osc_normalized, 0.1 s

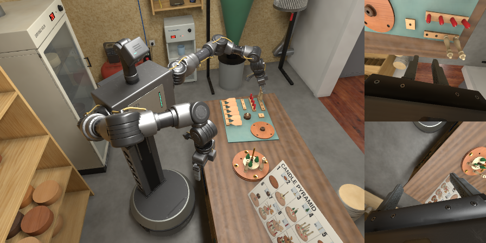R 520 -44 421, 0 0 -100, -26 97 0, 110. L 330 824 206, 28 21 -94, -61 79 -1, 32. Base. Camera 867 -446 1219, -53 47 -71, 72 69 -8

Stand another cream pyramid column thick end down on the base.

[0.000, 0.000, 0.000, 0.000, 0.000, 0.000, -1.00, -0.048, 0.115, -0.030, -0.002, 0.004, 0.051, 0.43, 0.000, 0.000, 0.000]
